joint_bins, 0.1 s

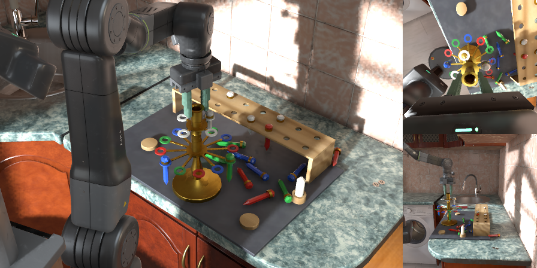R joints -5 15 90 0 74 -51, 464 -28 255, 0 0 -100, 84 -55 0, 37. Torso joints 496. Base. Camera -538 -454 996, 74 30 -60, 38 -92 0

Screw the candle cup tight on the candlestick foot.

127 128 128 128 128 168 69 128 128 128 128
